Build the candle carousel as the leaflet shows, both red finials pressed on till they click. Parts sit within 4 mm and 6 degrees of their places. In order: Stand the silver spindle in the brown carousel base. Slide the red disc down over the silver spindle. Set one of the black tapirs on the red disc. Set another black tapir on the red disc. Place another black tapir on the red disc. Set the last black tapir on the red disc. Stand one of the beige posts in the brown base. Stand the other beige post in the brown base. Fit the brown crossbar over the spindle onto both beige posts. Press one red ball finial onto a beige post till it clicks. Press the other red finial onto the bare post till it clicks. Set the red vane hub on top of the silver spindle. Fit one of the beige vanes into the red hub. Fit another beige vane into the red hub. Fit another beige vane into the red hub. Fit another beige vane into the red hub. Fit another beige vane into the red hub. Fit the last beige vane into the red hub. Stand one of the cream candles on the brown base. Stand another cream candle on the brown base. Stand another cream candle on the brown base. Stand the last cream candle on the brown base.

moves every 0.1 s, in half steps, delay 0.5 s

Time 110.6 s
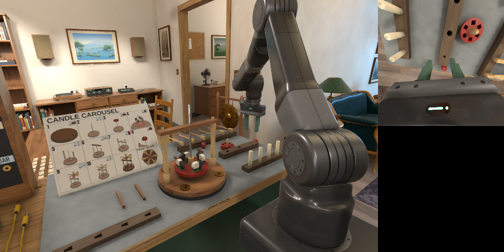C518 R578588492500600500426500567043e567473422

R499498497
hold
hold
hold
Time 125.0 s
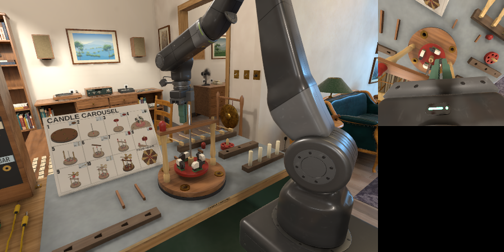C518 R495560446500600499552501585020e537454382

R535560584501516498500
R535558584502508501500
R534556585502504501500
R531552581
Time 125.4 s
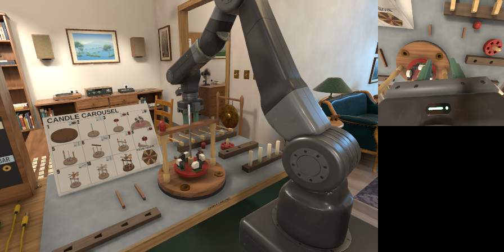C518 R502574464500600499578501563044e534463398

R523544564
R516534546
R508516521
R501504506
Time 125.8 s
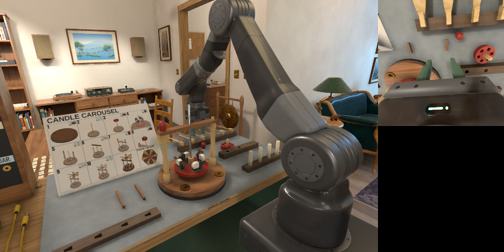C518 R510588483500600499584500554044e533475415

hold
hold
hold
hold
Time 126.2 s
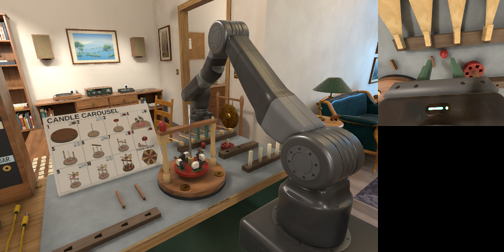C518 R514597497500600499584500554044e533484424

R500498496
hold
R499498497
hold
hold
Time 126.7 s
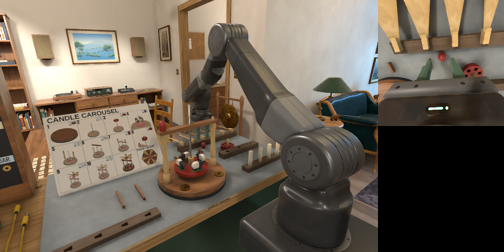C518 R514597497500600500584500554044e533484424

R503514499
R506532502
R504540500
R503536499
R502530497
R501520498
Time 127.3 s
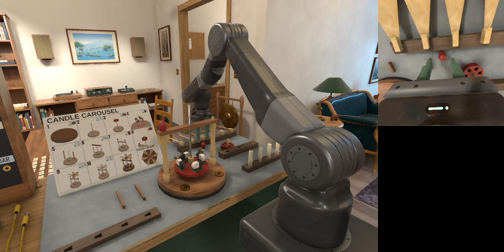C518 R514597497500600500584500554044e533485424

R499508497
hold
R501498498
R501498498500498500460
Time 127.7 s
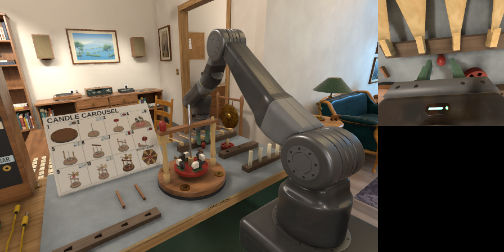C518 R515606497500600500584500554044e531489427

R501498498500498500460
R501498498500500500460
R501498498500500500466
hold
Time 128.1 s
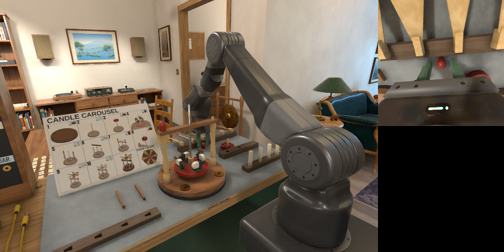C518 R515608497500600500584500554044e531490427

hold
R499496497
R499478497
R503458492
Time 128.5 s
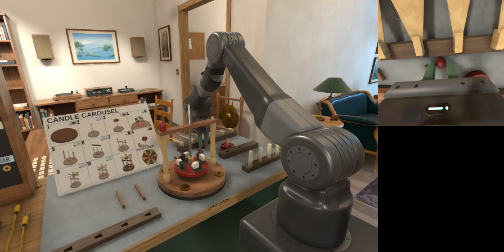C518 R515608497500600500584500554024e531490427

R507434478
R512420463
R514416448
R515420436
R512424429
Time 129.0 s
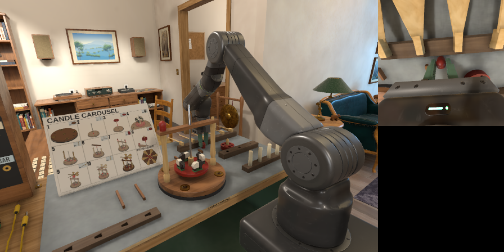C518 R515605497500600500584500554024e532487426

R509430423
R506430423
R502426426
R503424428
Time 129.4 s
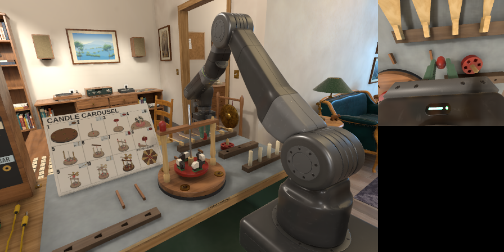C518 R518588488500600500584500554024e537472413

R503422431
R505422432
R507424429
R509432423
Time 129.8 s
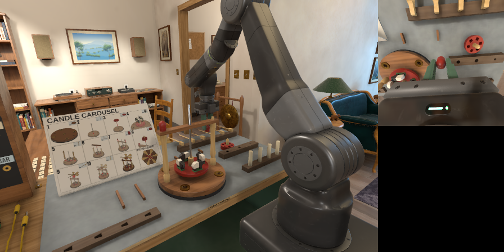C518 R519572472500600500584500554024e542459397

R510444421
R511468431
R510488447
R505498473
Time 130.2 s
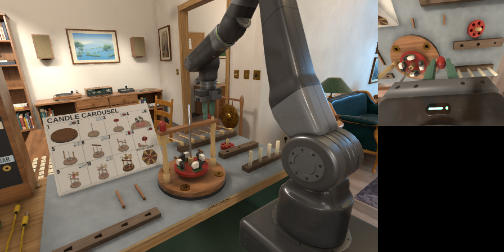C518 R520555456500600500584500554024e550450379

R501500491
hold
hold
hold
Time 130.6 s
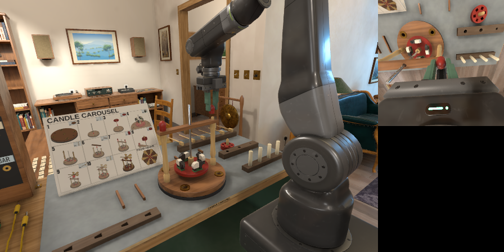C518 R522546441500600500584500554024e558445365

hold
R500504500
R498508499497502501500
R498510499
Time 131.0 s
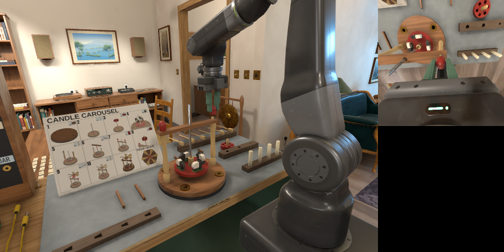C518 R522546438500600500584500554024e558445364

R500510500498500499500
R501512498
R501514498
R501516498
R501518498
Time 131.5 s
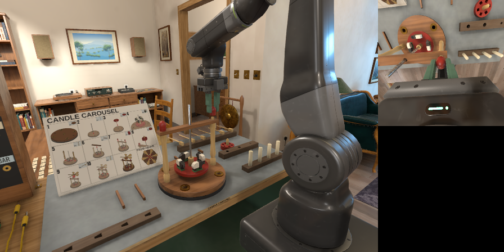C518 R522547439500600498584501554024e557445366

R500520500
R501522498
R501524498
hold
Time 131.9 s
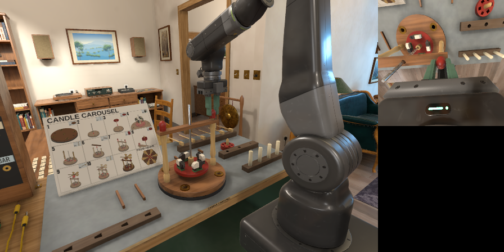C518 R522550439501600498584501554024e556446367

hold
R501512498
R501502498
R501496498
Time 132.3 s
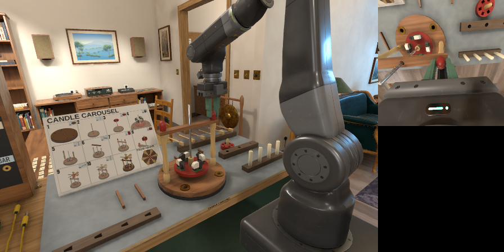C518 R522551439500600499584500554024e556446368

R501490498
hold
R501494498
hold
hold
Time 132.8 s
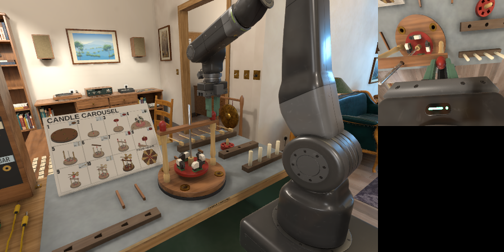C518 R522551439500600498584501554024e556446367

R501502498
R501506498500500500518
hold
hold
hold
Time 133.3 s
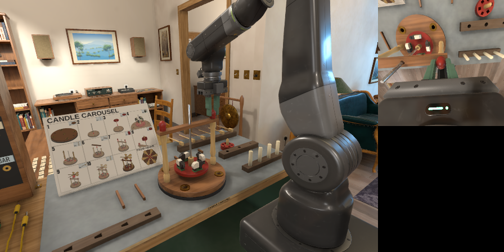C518 R522550439500600498584500554024e556446367

hold
hold
R500498500
R500482500
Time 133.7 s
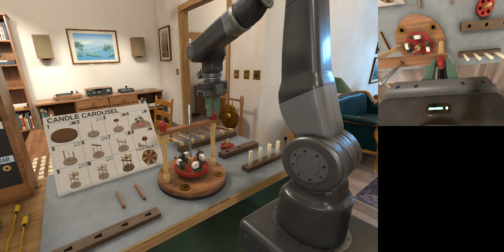C518 R522551439501600498584500554028e556446367

R501466503
R494472517
R487490539
R492514566
R504534583500500500497
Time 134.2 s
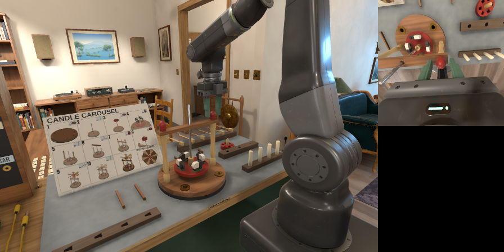C518 R522550439501600498584500554042e556446367

R520550584
R532560577502500501500
R540566571
R545568564503500499495
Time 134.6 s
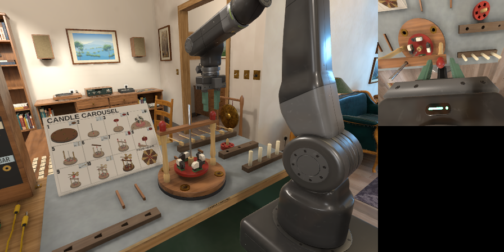C518 R520546445501600498584500554042e553447372

R547570561
R549570557504502500500
R550572555
R548570554
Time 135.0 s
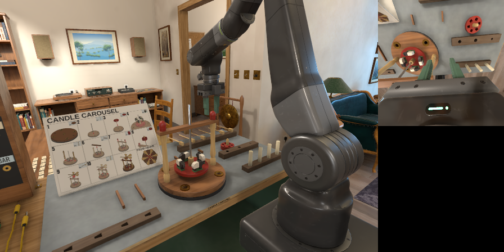C518 R525558463500600498584501554039e548454390

R546570558
R541564559
R529550551
R518532540
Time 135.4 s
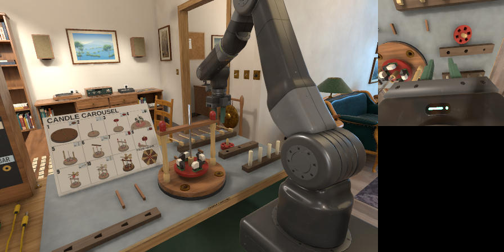C518 R535574477500600499585500553034e548462405

R509514520
hold
R499496497
hold
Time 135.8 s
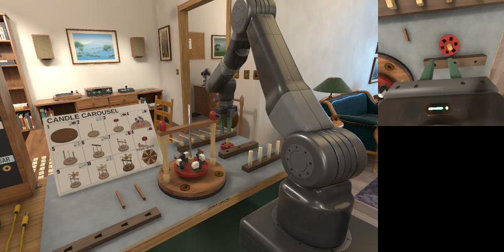C518 R545589490500600499585500553034e550473419

R500502500
R500518500
R503536499502498501500
R501544498
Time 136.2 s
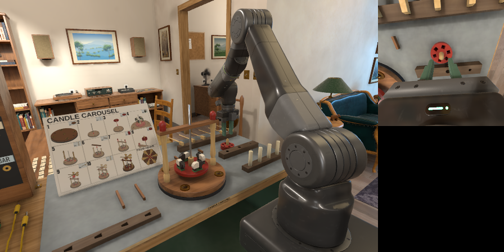C518 R546592494500600500585500553034e550475422

R501544498
R499534497
R499522497
R499508497
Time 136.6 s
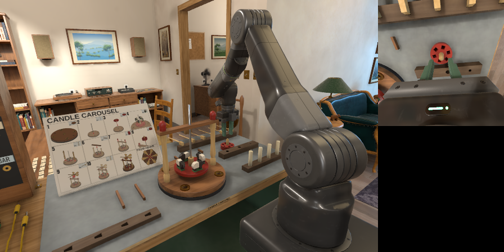C518 R547595495500600500584500554034e550477424

hold
hold
R499498497500500500466
hold
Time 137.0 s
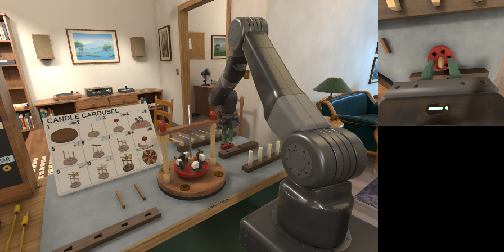C518 R547604495500600500584500554034e549481427

hold
hold
hold
hold
R499488497
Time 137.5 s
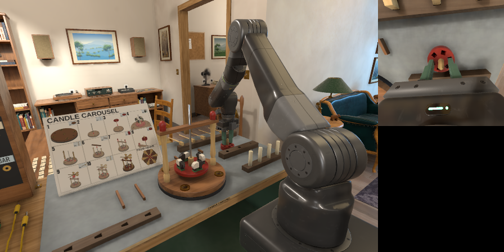C518 R547604495500600500584500554024e549481427

R499472494
R492450486
R481432474
R471422463500502500500
R465418454
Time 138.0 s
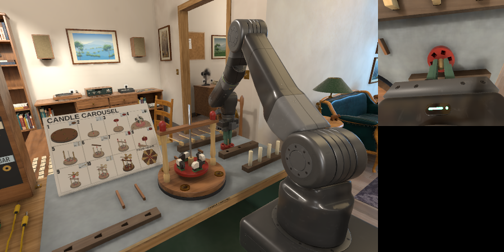C518 R547604495500600500584500554014e549481427

R458418450498504499500
R455420448498504499500
R453424447500506500500
R453426444500506500500
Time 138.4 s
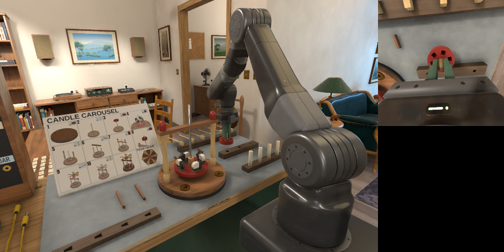C518 R543590490500600501584500554014e549472418

R449428442500508500500
R447432442499508502500
R447434442499508502500
R446434440500508500500
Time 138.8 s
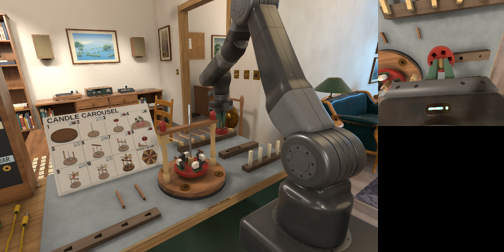C518 R533573479500600501586500551014e547461403

R448434436500508500500
R451434436499508502500
R458434435497508501500
R465430435498506499500
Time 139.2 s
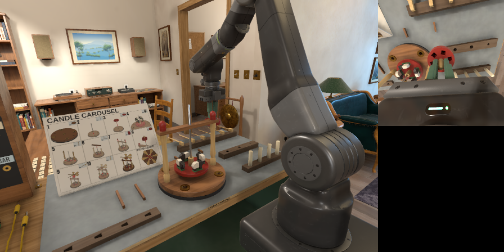C518 R521558466500600501589500545014e547454389

R475428432500504500500
R483428430
R490440434499502502500
R495462445
